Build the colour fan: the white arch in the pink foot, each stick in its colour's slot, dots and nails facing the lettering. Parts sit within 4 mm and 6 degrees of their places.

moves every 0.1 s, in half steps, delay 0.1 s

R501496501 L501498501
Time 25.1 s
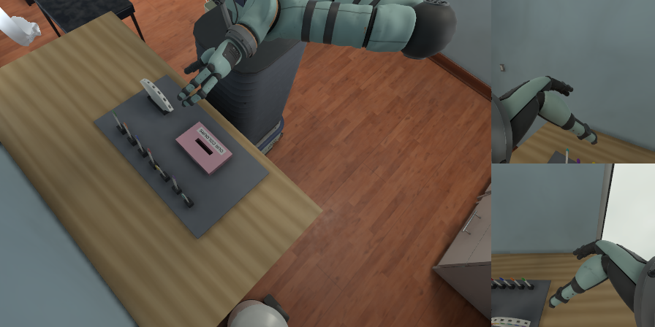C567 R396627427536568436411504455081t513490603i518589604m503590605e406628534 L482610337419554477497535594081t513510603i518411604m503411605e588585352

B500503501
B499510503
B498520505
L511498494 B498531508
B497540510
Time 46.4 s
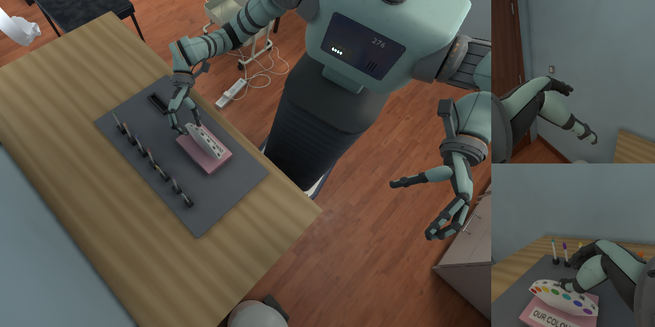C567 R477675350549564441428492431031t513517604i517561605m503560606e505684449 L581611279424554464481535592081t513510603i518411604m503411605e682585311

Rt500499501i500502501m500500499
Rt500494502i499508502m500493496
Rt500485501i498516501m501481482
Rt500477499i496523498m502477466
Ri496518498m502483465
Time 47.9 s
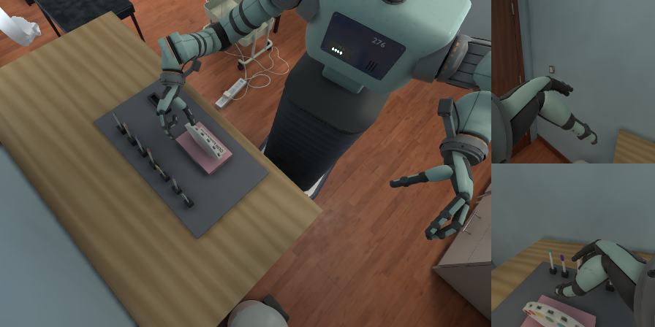C567 R471665342548567443428493431036t513507604i513573605m505537563e495679442 L581610279424554464481535592081t513510603i518411604m503411605e682585311

R455478420509502506500t500512500i500488500e458466414
R461508425507502507500t500509500i500488500e479482424
R475532439506500506500t500499500i500498500e499496441
R490546459504500504500t500504499i500494499m500500498
R500546477504502504500t500501500i500496500m500499500
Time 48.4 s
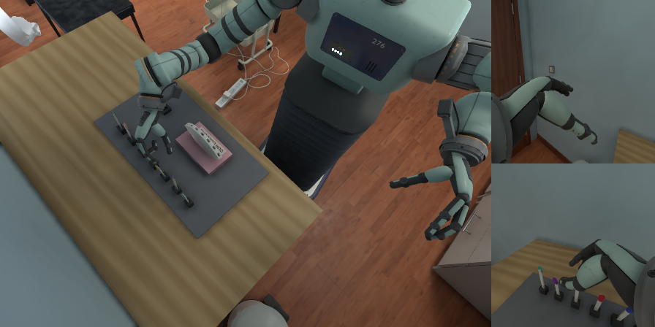C567 R462667322545573448429495430017t513519605i513560605m505537563e486672421 L581610278424554464481535592081t513510603i518411604m503411605e682585311

R506538489i500497500
R506524494500500503500t501506499i501493499m500500499
Rt500502500i500499500m500501500
Rt500504499i500495499m500500499
Rt499498501i499502501m500500501
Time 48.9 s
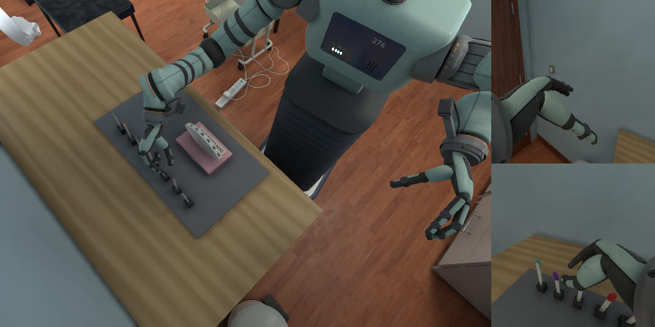C567 R462674319544574449429494430008t513524604i513554605m505537562e489674419 L581610279424554464481535592081t513510603i518411604m503411605e683585311

Rt499499500
hold
R501498501
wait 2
R507510496
R515522487
R517524483
R515522484
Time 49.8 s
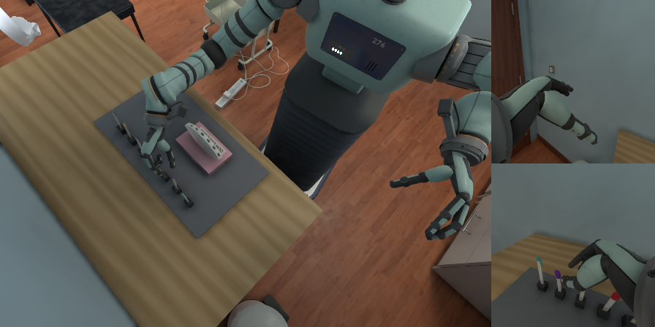C567 R464677318544574449429494430011t512523604i513556606m505537562e490676418 L581610279424554464481535592081t513510603i518411604m503411605e682585311

R513518487
R513514490
R507506496
hold
hold
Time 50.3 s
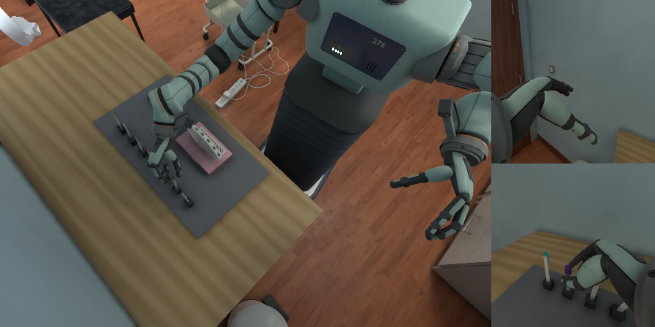C567 R467682314544574449429494430011t512523604i513556606m505537562e493678416 L581611279424554464481535592081t513510603i518411604m503411605e682585311

R501496501
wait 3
Rt500504501i500493500
hold
Ri501493499
Rt500506500i501492500
Rt500506500i501494500
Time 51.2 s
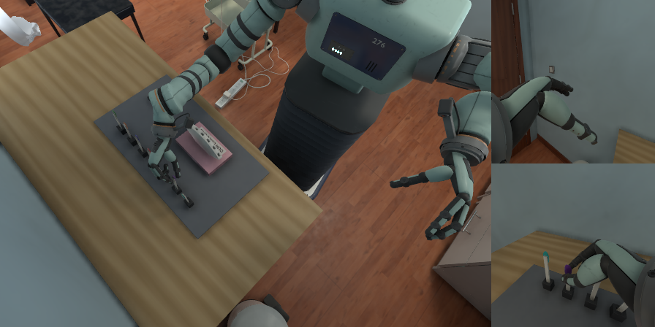C567 R467682314544574449428494430004t512527605i513549606m505537562e493678416 L581610279424554464481535592081t513510603i518411604m503411605e682585311

Rt500506500i500494500
Rt500503499i500497499
Rt501505498i501493498m500500499
Rt501508497i502491497m500500497
hold
Rt501509498m500500497
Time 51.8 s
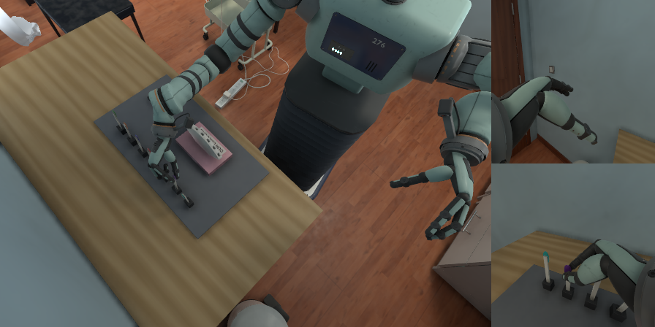C567 R467682314544574449428494430000t513530605i514545606m505537561e493678416 L581611279424554464481535592081t513510603i518411604m503411605e682585311

Rm500500497
hold
Ri501491497m500500497
hold
Ri501492497m499498499
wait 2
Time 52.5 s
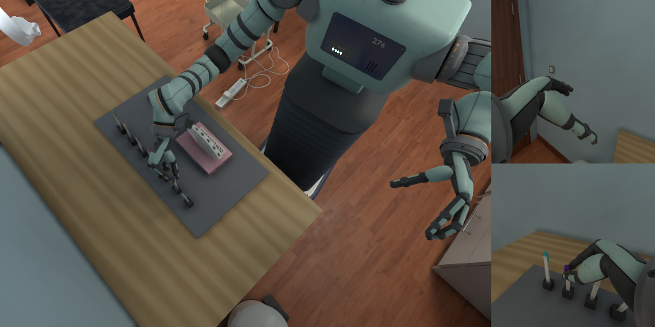C567 R467682314544574449428494430000t513531605i515545606m505536556e493678416 L581610279424554464481535592081t513510603i518411604m503411605e682585311

hold
Rm500499501
hold
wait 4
R501486501
R503476503
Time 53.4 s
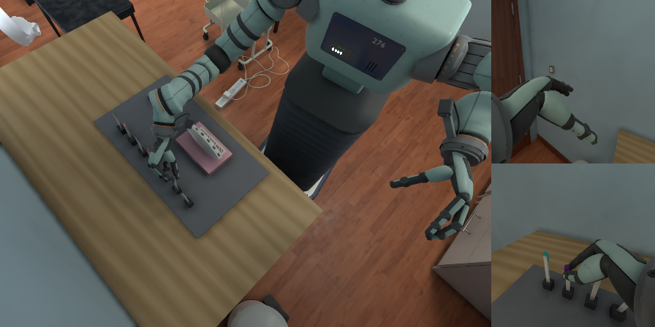C567 R467682314544574449428494430000t513531605i515546606m504534557e493678416 L581611279424554464481535592081t513510603i518411604m503411605e682585311

R501470504
R501466504
R504460510
R506458517497500497500e493496504
R499460538490500490500
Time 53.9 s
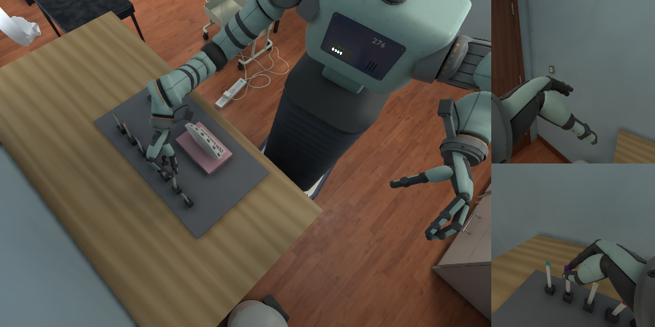C567 R467673316544574449428494430000t513531605i515545606m504534557e491675416 L581611279424554464481535592081t513510603i518411604m503411605e682585311

R491466561481500482500
R482474581479498476500
R475480594477498475500
R471486598477498475500e522514569
R470492599477498475500e526514562
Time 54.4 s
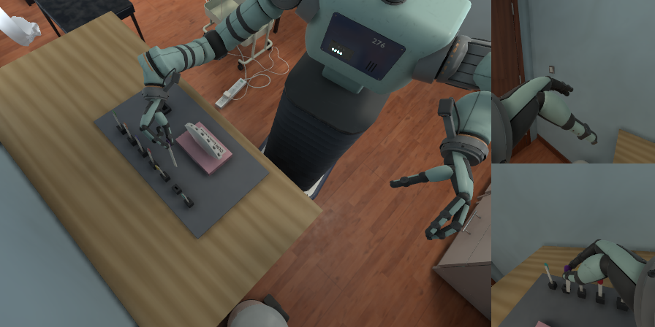C567 R463666335556555438428496431000t512531605i515545606m504534557e491677431 L581610279424554464481535592081t513510603i518411604m503411605e683585311

R471498598477498475500e527512558
R471502598476500476500
R474506598476500476500
R478510594477498475500
R485514581477498475500
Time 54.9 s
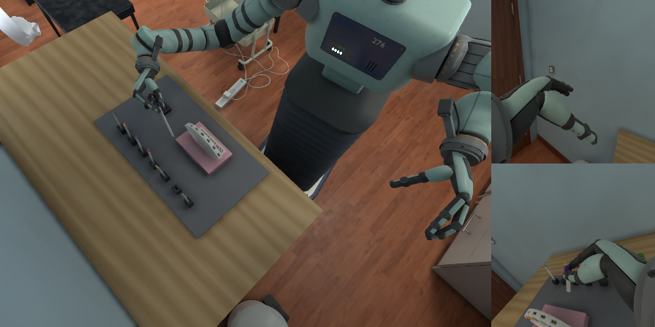C567 R455665361566526430427498431000t512531605i515545606m504534557e499680447 L581610279424554464481535592081t513510603i518411604m503411605e682585311

R494516567480498478500
R500516548483498483500
R505516532486498486500
R510514521490500490500
R514508514494500494500e520512500
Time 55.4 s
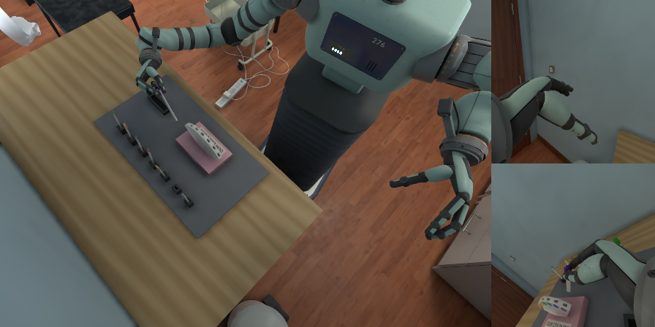C567 R454669375569502428428499431000t512531605i515545606m504534557e505683453 L581610279424554464481535592081t513510603i518411604m503411605e682585311

R513504507e511508497
Re503502497
hold
hold
hold
R510502501504500496500
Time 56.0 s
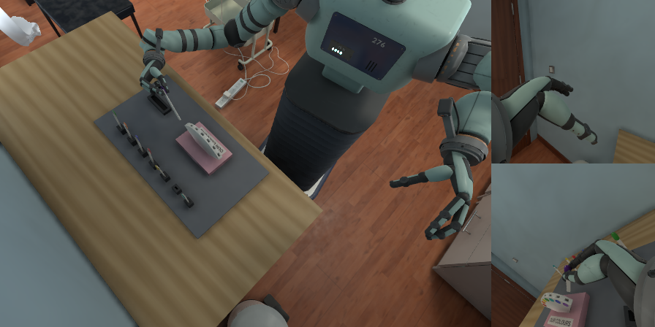C567 R456671376569500428428499431000t512531605i515545606m504534557e508684453 L581610279424554464481535592081t513510603i518411604m503411605e682585311

R518506498508502491500
R517506497510502490500
R510504496508500491500
R506504494507500493500
R507506493506502494500
